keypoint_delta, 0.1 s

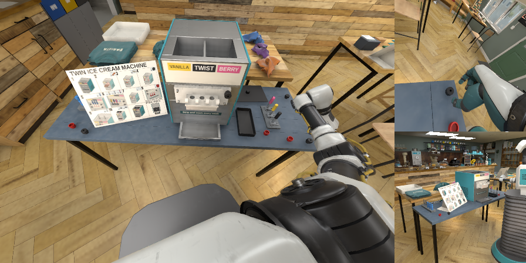R 631 549 373, 9 100 -2, 78 -8 -62, 25, tips 15 19 124, 15 74 126, 7 43 74, -10 41 66, -21 39 60. Base. Head -20 52. Camera 1364, 2 84 55, 100 -3 0

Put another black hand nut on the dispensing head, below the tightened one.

R525502489476497510480505500t500500500i501500500m500500500r500500499l500500500 B500500500
